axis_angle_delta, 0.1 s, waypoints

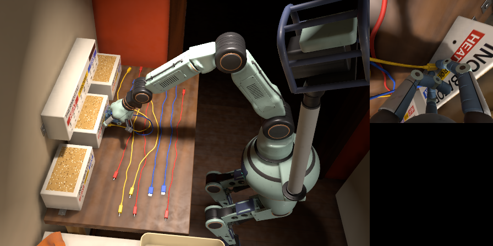R 621 -3 34, 56 -2 -83, 83 -4 56, 28, tips 0 28 103, 15 10 145, -18 10 146. Base. Camera 345 939 1129, -2 -67 -74, -100 -5 7

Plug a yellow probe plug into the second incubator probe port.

position: 0.2 0.0 0.0; rotation: 0.19 -0.83 -0.53 0.2; gripper: 3.7; thumb: 0.0 0.0 -0.1; index: 0.6 0.8 0.4; middle: 0.0 0.1 0.0
base: 0.0 0.0 0.0
